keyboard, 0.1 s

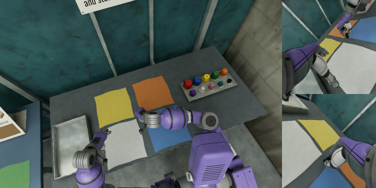R -71 926 308, 0 100 0, -63 0 77, 4, tips 15 33 124, 16 60 125, 7 44 65, -10 41 57. L -256 846 151, 0 100 0, -13 0 -99, 96, tips 15 12 123, 21 -106 124, 4 -106 125, -13 -107 122. Base. Camera 989, -7 88 47, 100 8 0

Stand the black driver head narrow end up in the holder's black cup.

R> d11 r12 w5 x4
